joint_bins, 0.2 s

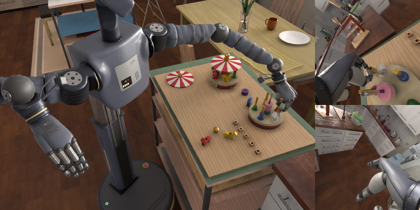R joints 68 124 -35 132 112 -71 20, 304 -408 1329, 0 0 -100, 100 0 0, 96, tips 15 -12 123, 21 106 124, 4 106 125, -13 107 122, -28 104 102. L joints 76 61 -102 53 128 -35 -52, 617 536 986, 4 7 -100, -93 38 -1, 5, tips 16 -32 124, 16 -60 125, 7 -45 63, -10 -43 55, -22 -42 51. Torso joints 845. Base. Camera 796 -569 1903, -51 54 -67, 76 65 -5

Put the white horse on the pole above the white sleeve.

128 128 128 128 128 128 128 255 128 128 128 128 128 128 128 128 128 128 128 128 128 128 128 126 127 129 127 129 129 127 0 128 128 128 128 128 128 128 128 128 128 128 128 128 128 128 128 128 128 128
